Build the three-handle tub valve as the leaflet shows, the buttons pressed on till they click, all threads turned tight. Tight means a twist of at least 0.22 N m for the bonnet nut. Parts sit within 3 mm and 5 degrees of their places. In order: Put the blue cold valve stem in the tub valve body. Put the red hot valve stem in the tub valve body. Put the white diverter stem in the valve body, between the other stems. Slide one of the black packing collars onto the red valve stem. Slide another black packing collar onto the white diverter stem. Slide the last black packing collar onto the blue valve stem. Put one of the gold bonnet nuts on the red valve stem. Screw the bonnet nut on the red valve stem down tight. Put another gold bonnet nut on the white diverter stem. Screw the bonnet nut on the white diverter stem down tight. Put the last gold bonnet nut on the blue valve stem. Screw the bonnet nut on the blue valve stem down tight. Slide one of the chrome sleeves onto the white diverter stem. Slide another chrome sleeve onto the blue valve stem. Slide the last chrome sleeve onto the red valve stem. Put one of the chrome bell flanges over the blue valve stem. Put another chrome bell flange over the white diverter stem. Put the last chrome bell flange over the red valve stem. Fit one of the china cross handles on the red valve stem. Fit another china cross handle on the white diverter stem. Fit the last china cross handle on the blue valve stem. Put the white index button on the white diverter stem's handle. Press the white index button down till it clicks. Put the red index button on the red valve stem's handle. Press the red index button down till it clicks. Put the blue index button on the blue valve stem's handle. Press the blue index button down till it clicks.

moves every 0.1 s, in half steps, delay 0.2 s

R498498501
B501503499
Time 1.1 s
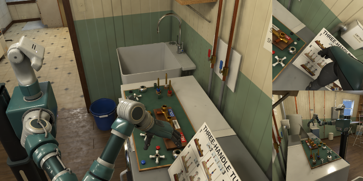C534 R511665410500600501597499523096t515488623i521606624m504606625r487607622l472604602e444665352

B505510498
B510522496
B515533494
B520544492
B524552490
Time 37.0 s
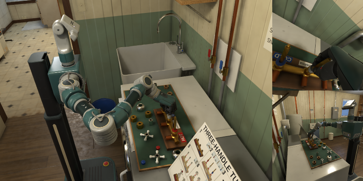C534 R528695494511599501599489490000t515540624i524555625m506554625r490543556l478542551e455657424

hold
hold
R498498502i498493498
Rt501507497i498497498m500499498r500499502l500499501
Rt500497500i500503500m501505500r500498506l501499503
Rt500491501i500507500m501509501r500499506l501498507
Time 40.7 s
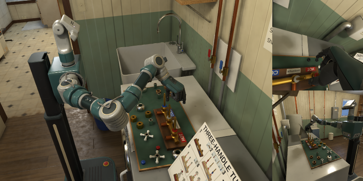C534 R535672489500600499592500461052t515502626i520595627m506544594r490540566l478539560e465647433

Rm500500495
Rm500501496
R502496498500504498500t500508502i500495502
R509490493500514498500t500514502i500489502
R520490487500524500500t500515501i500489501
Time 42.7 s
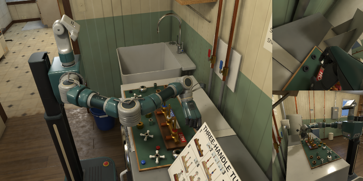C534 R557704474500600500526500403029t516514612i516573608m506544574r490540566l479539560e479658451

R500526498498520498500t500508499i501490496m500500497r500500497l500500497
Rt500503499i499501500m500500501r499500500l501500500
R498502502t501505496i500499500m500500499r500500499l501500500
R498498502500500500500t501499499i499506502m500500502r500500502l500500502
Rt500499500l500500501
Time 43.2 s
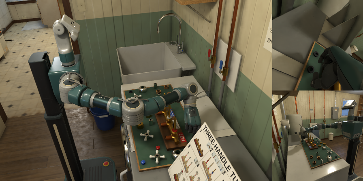C534 R558713473501600500508500400018t516523607i517568606m506544573r490540565l479539558e482662457

hold
Re505482505
Re504468503
Re505458505
R498498502
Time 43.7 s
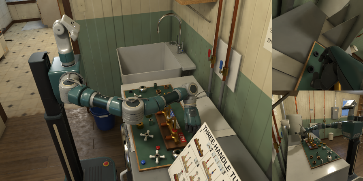C534 R558713473501600500508500400020t517522607i517572607m506544574r490540566l479539560e483661457

hold
hold
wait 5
R496506499
R496528499
R496546499
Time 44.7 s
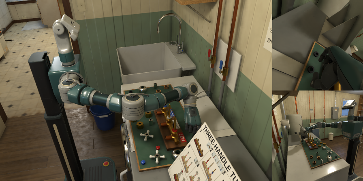C534 R558713473501600500508500400021t516522607i517572607m506544574r490540566l479539560e483656458

R496548501500500502500
R496536501
R497518504
R498502502
hold
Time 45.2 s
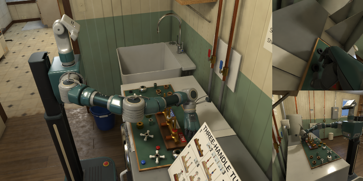C534 R558722473500600500507500400021t516522607i517572607m506544574r490540566l479539560e483660459

Rt501505500i501496500
Ri501495500
hold
Ri500495500
Rt500501500i500495500
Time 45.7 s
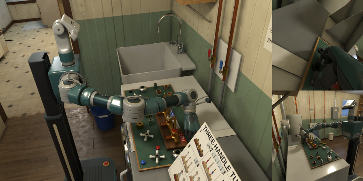C534 R558722473500600500507500400016t517525607i517569607m506544574r490540566l479539560e483660459

Rt500502500i500495500
Rt500503500i501495500
Rt500504500i500495500
Rt500501499i500498499m500500499r500500499l500500499
R498500502t501503498i501496498m500500497r500500497l500500497
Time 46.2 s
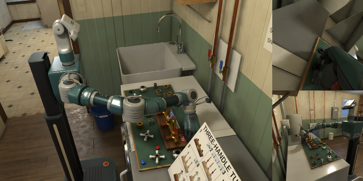C534 R558722473500600500507500400010t517528607i518563608m506544574r490540566l479539560e483660459

Rl501500497
R498502502t500505498i501495498m500500497r500500497
Rm500500497r500500497l501501497
Rm500500497
Rm500500497r500500497
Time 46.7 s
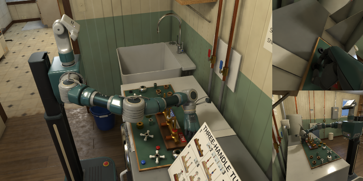C534 R558722473500600500507500400009t518529607i518562608m506544571r490540563l479539557e483660459

Rm500500497r500500497l500500498
hold
Rm500500497r500501498l500501498
hold
R496500501
R496496501m500501499r500502499
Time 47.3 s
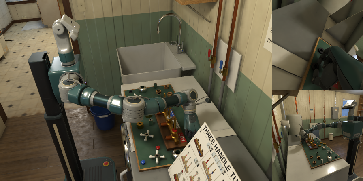C534 R558722473500600500507500400009t517529607i518562608m506544566r490540558l479541553e483660459

R496488501
R496478501500496498500
R496470501500490498500
R492462501500482500500
R490452500500476500500
